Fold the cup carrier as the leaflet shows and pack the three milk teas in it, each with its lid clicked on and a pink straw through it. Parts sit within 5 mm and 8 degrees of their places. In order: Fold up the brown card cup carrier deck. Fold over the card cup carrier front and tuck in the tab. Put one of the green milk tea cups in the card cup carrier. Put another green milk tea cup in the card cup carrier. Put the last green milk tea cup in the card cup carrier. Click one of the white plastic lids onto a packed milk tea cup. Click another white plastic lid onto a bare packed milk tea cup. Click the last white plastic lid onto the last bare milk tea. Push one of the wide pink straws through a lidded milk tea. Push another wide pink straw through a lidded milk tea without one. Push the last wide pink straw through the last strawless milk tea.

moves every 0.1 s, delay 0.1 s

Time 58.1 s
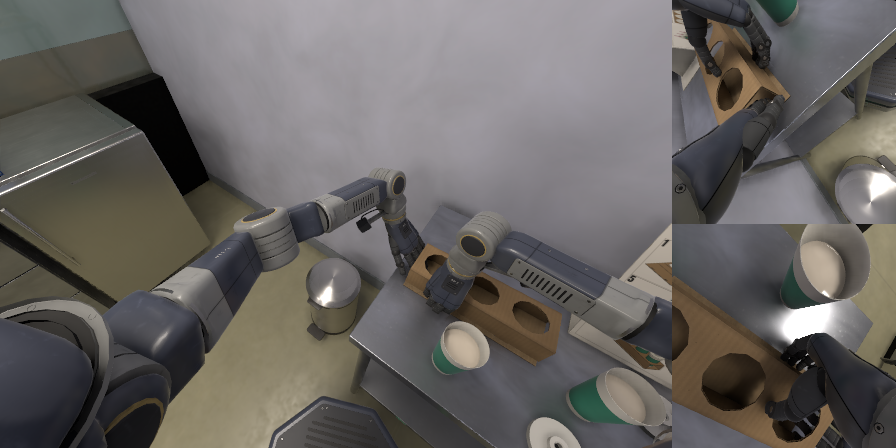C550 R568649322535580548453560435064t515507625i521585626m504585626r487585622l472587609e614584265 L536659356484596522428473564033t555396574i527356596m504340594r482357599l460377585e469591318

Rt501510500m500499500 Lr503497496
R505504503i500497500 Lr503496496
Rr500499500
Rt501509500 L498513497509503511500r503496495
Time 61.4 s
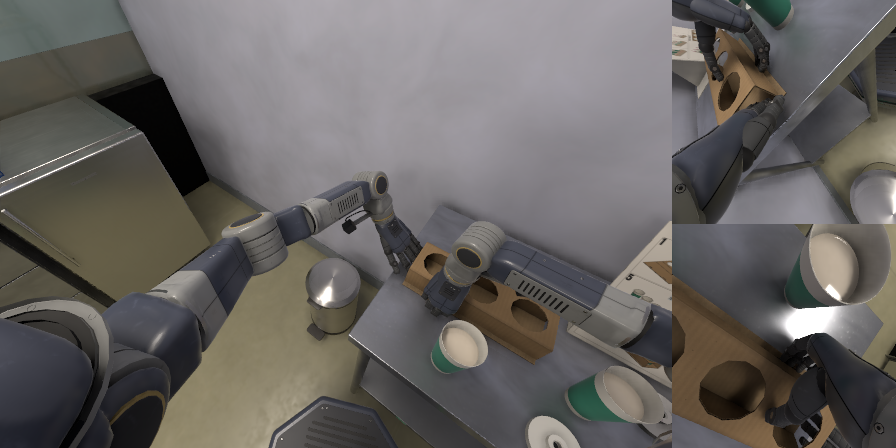C550 R568651322537577551454563438071t511499624i521585625m504585625r487582622l472583609e613585265 L533661358498598522428483567031t555396574i528356597m503344599r483352594l460377585e462594318

R502502502492501505500t503501500m500501500 L474500517508501510500i501509508r500503503
R502499502489501507500t503502500 L478490516510501512500i500503503m506529522r500502503
R501495501488501508500t503503500 L483480512510500513500i498496496m504526517
R500486499492501506500 L486471509511500513500i497493493m503519511
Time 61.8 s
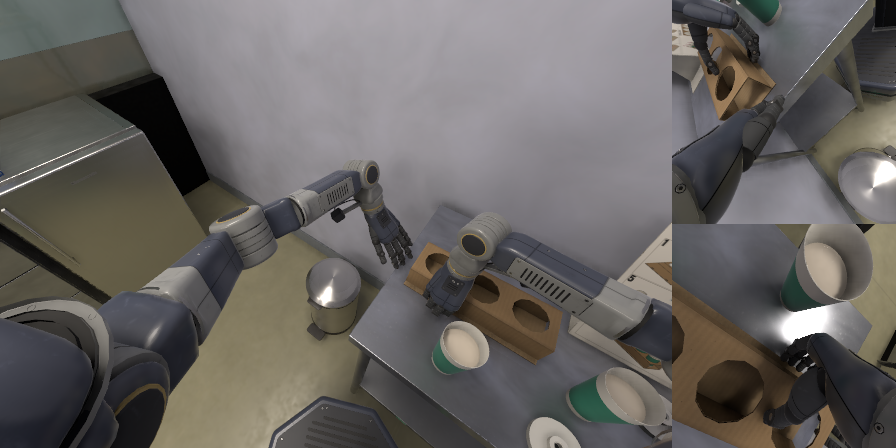C550 R568650321532585543450553432073t513497623i521585625m504586625r487583622l472584609e613585265 L525655364491596528430474566018t555396574i530364604m507362616r483355597l460377585e458592319

R499475497t502503501e503488502 L489462504510500511500i497494493m499492495e490479510
R498460496499502502500t501502501i500503500m500503500r500502500l500503500e505481503 L481460494506497507500m496474482
R499451496500506502500t500504501r500506500l501505500e506478502 L469465485502494502500m496474480
R504453499499515505500t500504500i500503500 L459479481500489497500m497485487
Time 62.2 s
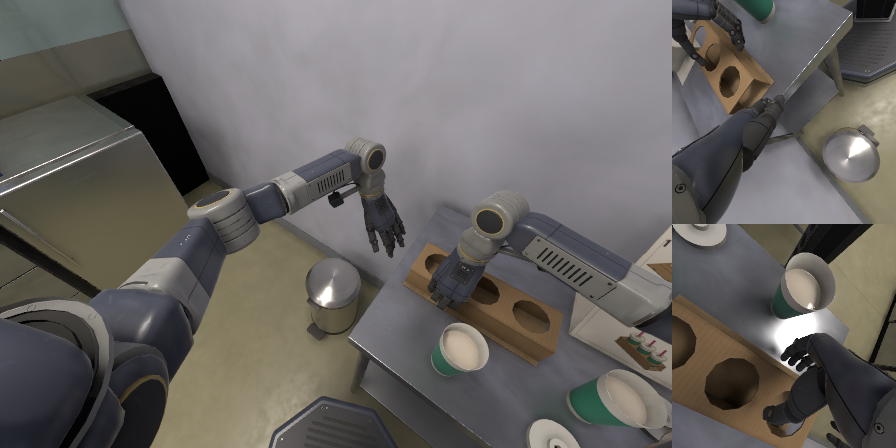C550 R566637319528588538446547430072t515501624i521587625m504587625r487584622l472586609e613580265 L516640364479590537432459561024t556396574i527357597m506357612r482355597l460377585e449586322

R510460504498525509500 L454493478499485495500m499494493
R514470506498530511500t500502500l500502499 L452499477498482495500
R516478506498532511500 L453500476498482495500
R516481505499532511500e506502485 L453500476498482495500m500499499e454520466
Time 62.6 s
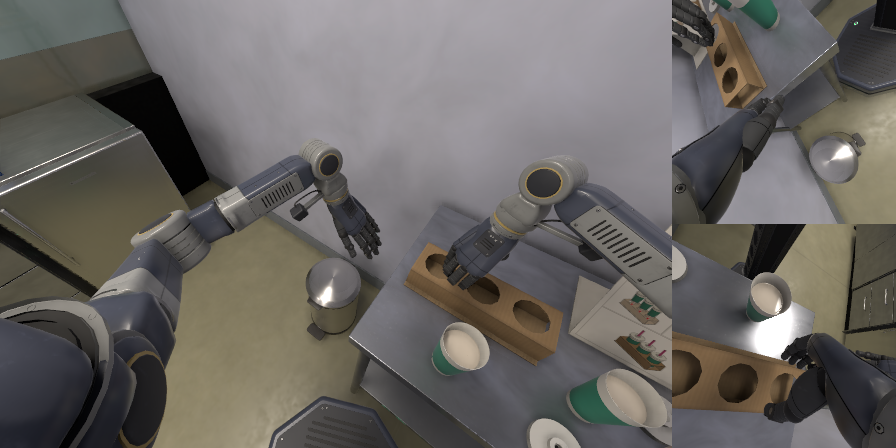C550 R572621320528593525419537455069t515504624i521588625m504589625r487589622l473589609e617576261 L496636354478592531417465544029t556396574i527357597m505347602r482355597l460377585e427593315

R515482505499532510500e506501484 L453500476498482495500e458519462
R515482505499531510500e505502485 L453499476498482495500e463520457
R514482505499531511500e504503485 L453499476498482495500e468520453
R512482505499531511500e504503485 L453500477498483495500e474519449
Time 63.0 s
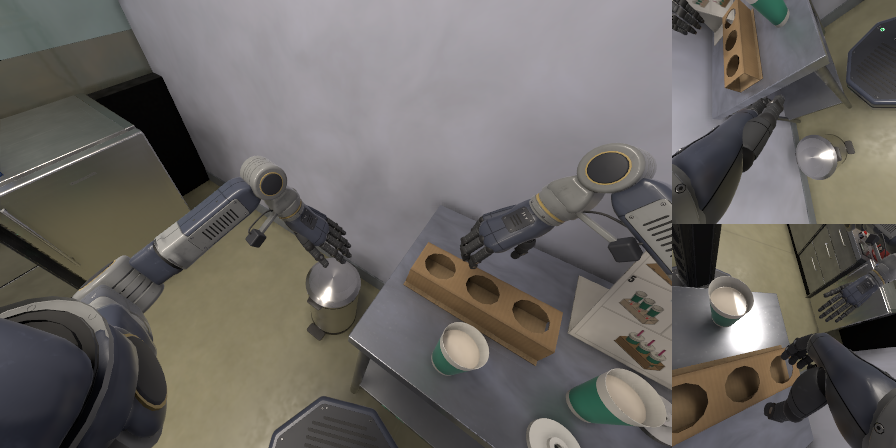C550 R578614323521597511402521498069t515505624i521588625m504589625r487589622l474587610e620577254 L476636344478595523406474520029t556396574i527357597m505347601r482355597l460377585e408602298

R509483506499531510500e503503486 L454500478498483495500e480517448
R504484506499531510500e502503488 L463500481499486496500e487513457
R497485507499531510500e502503490 L473500486499490498500
R483487509499530508500 L485500493499495499500
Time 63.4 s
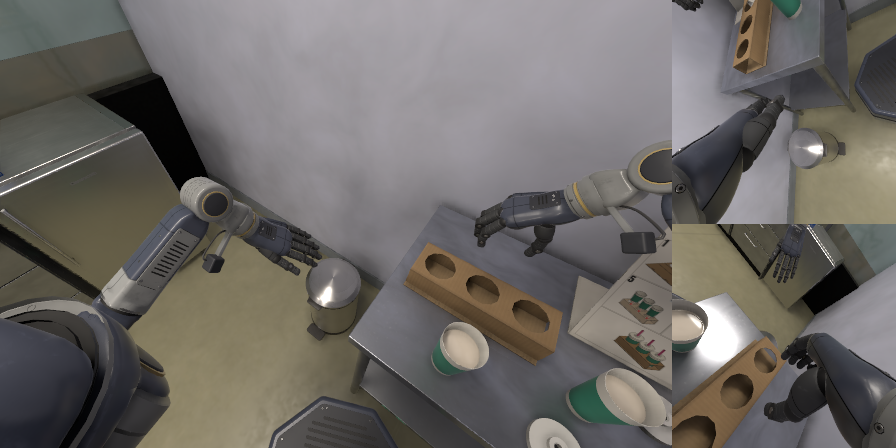C550 R581606326508600502410506544069t515505624i521588625m504589625r487589622l474587610e621578247 L459636335481597517402481498029t556396574i527357597m505347601r482355597l460377585e399610276

R470489510499528506500
R457493511500523504500
R449496510501517501500e496492522
R446498509500514500500e493487531
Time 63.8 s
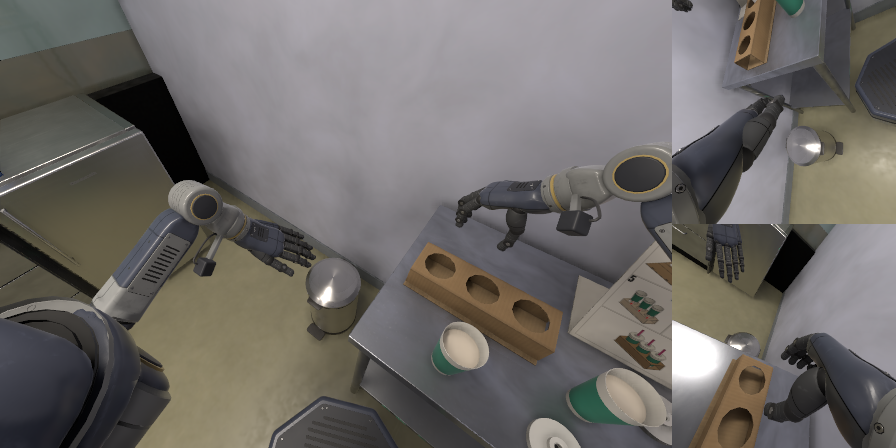C550 R566602330500600500433500574069t515505624i521588625m504589625r487589622l474587610e621578249 L456636334481597515402482495029t556396574i527357597m505347601r482355597l460377585e398611272

R446499509500513500500e489488536
R447499509501513501500e485487539
R449498509501513501500
R458498507500511500500
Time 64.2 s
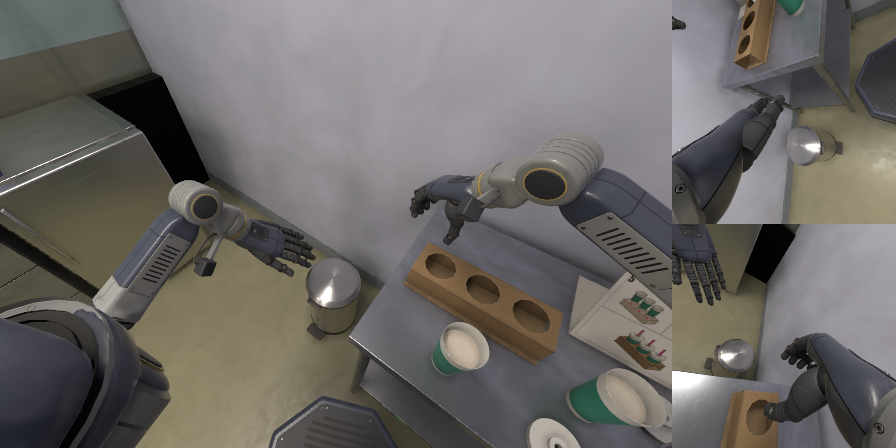C550 R543602335500600500449500586069t515505624i521588625m504589625r487589622l474587610e617572264 L456636334481597515402482495029t556396574i527357597m505347601r482355597l460377585e398611272

R470499505500508500500
R485500502
R496500499
L501499498
